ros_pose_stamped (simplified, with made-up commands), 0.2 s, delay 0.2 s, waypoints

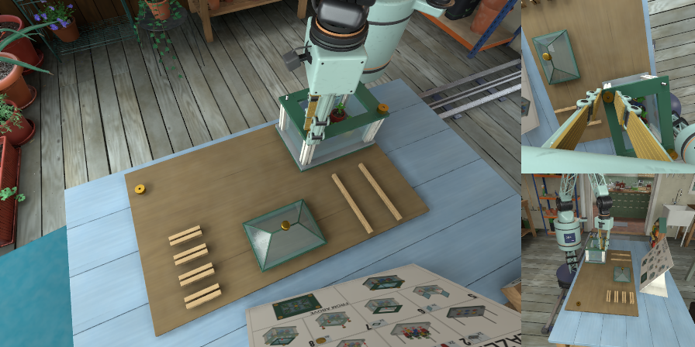R 704 209 177, 0 0 -100, -72 -69 0, 34. Base. Camera 1098 393 680, -37 -34 -86, -66 75 -1
pose: {position: {x: 0.7039, y: 0.2089, z: 0.1769}, orientation: {x: -0.920, y: 0.393, z: 0.000, w: 0.000}}
gripper: {position: 0.0341}
base: {forward: 0.0000, left: 0.0000, turn_left: 0.000}

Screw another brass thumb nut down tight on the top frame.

pose: {position: {x: 0.7036, y: 0.2086, z: 0.1769}, orientation: {x: -0.997, y: 0.073, z: 0.000, w: 0.000}}
base: {forward: 0.0002, left: -0.0001, turn_left: 0.000}
